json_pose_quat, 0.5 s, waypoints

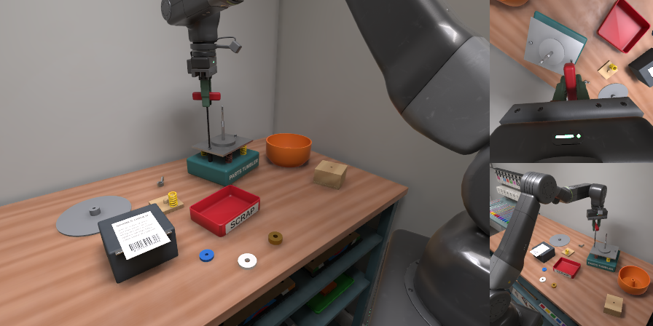R 693 -219 249, 0 0 -100, -49 87 -1, 16. Base. Camera 183 348 402, 50 -76 -42, -83 -56 0
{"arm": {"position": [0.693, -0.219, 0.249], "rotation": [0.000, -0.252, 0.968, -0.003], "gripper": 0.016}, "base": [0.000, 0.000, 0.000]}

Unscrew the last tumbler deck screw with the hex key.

{"arm": {"position": [0.693, -0.219, 0.244], "rotation": [-0.001, -0.348, 0.938, 0.000], "gripper": 0.000}}
